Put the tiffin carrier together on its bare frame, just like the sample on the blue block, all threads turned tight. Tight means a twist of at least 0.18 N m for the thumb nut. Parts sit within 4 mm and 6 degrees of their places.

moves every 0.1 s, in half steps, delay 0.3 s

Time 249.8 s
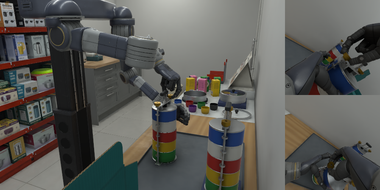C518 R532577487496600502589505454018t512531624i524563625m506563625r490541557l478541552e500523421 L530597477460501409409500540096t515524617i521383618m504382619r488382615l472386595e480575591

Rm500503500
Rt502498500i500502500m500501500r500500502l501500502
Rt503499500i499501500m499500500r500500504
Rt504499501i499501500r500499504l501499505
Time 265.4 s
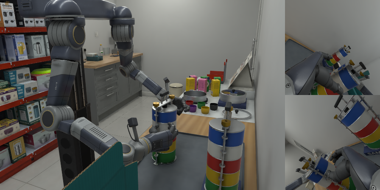C518 R520597448515500599599500485032t514523624i524570625m507571625r491540566l479539560e423583441 L537596498460501408408500540096t515512623i524395625m506393625r490460569l478461563e480567601

Rt500451487i498547486m498545490r496548548l496524542
Rt498459483i497539483m498547483r494583536l490564538 Lr500500499l500500499
Rt499474485m498532485r499574512l487583507
Rt501488490i499511493l492561487
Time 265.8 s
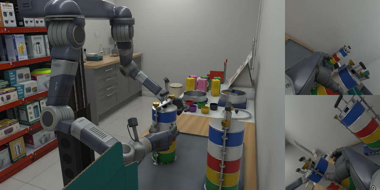C518 R520597448515500599599500485063t514508626i524589625m507582626r490540573l479538564e423583441 L537596498460501408408500540096t515512623i523396625m506393625r490460567l479461561e480567601

Ri500504497m499506496r503515493l499526484
Rt501499498i501500500m500500501r501508497l503507493 Lt500499500i500501500m500502500
R493500506502502499500t500508507i500490508m500491508r500496506l505497503 L500492500499504496500t500491501i500509500m500510500
R492500515502506499500t500512509i500488510m500488510r500492508e492506533 L501480498497512490500t500488501i500511500m500513500
